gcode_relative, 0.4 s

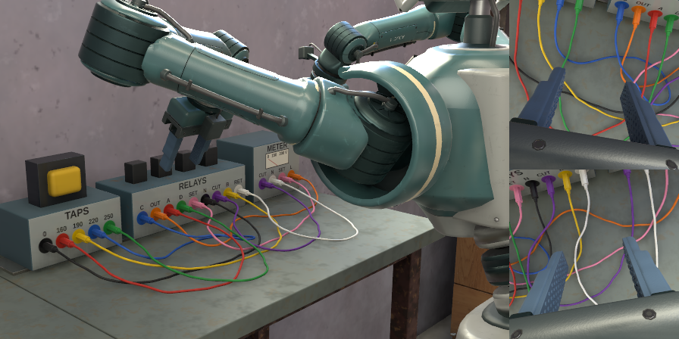R 457 -128 978, 50 1 -87, 0 -100 -1, 55. L 456 182 976, 51 0 -86, 0 -100 0, 55. Base. Camera -443 943 1253, 67 -70 -24, -72 -69 0

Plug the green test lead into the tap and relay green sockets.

M2
